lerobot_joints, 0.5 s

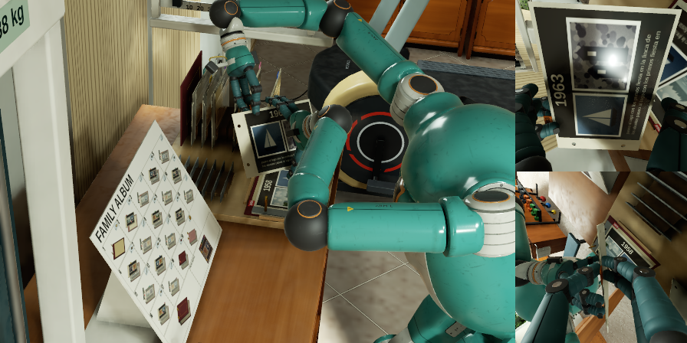R joints 117 94 -80 89 146 -97 94, 447 -292 213, -25 59 -76, 29 -70 -65, 0, tips 0 -8 145, 12 7 146, -12 8 146. L joints 109 18 -64 112 45 -67 52, 384 -269 151, 34 -74 -58, -20 54 -82, 126, tips 0 92 135, 12 -90 136, -12 -90 136. Torso joints 393. Base. Camera 691 1389 1104, -13 -84 -53, -99 12 5
{"right_j1.pos": 117.2, "right_j2.pos": 94.3, "right_j3.pos": -80.0, "right_j4.pos": 88.8, "right_j5.pos": 145.8, "right_j6.pos": -96.5, "right_j7.pos": 94.0, "right_grip.pos": 0, "right_thumb_x.pos": 0.0, "right_thumb_y.pos": -7.6, "right_thumb_z.pos": 144.7, "right_index_x.pos": 11.5, "right_index_y.pos": 7.1, "right_index_z.pos": 145.8, "right_middle_x.pos": -11.5, "right_middle_y.pos": 7.8, "right_middle_z.pos": 145.7, "left_j1.pos": 109.4, "left_j2.pos": 18.4, "left_j3.pos": -63.6, "left_j4.pos": 111.5, "left_j5.pos": 45.3, "left_j6.pos": -66.7, "left_j7.pos": 51.6, "left_grip.pos": 100, "left_thumb_x.pos": 0.0, "left_thumb_y.pos": 91.9, "left_thumb_z.pos": 134.7, "left_index_x.pos": 11.5, "left_index_y.pos": -90.3, "left_index_z.pos": 136.0, "left_middle_x.pos": -11.5, "left_middle_y.pos": -90.4, "left_middle_z.pos": 136.1, "t1.pos": 393.0, "forward.pos": 0.0, "left.pos": 0.0, "turn_left.pos": 0.0}

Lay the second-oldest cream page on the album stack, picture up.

{"right_j1.pos": 117.2, "right_j2.pos": 94.3, "right_j3.pos": -80.1, "right_j4.pos": 88.7, "right_j5.pos": 145.9, "right_j6.pos": -96.6, "right_j7.pos": 94.1, "right_grip.pos": 0, "right_thumb_x.pos": 0.0, "right_thumb_y.pos": 13.0, "right_thumb_z.pos": 133.0, "right_index_x.pos": 11.5, "right_index_y.pos": -8.7, "right_index_z.pos": 137.6, "right_middle_x.pos": -11.5, "right_middle_y.pos": -8.5, "right_middle_z.pos": 137.5, "left_j1.pos": 109.1, "left_j2.pos": 17.5, "left_j3.pos": -64.3, "left_j4.pos": 109.9, "left_j5.pos": 44.3, "left_j6.pos": -65.7, "left_j7.pos": 51.0, "left_grip.pos": 100, "left_thumb_x.pos": 0.0, "left_thumb_y.pos": 85.9, "left_thumb_z.pos": 138.7, "left_index_x.pos": 11.5, "left_index_y.pos": -86.3, "left_index_z.pos": 139.0, "left_middle_x.pos": -11.5, "left_middle_y.pos": -85.4, "left_middle_z.pos": 139.1, "t1.pos": 393.0, "forward.pos": 0.0, "left.pos": 0.0, "turn_left.pos": 0.0}
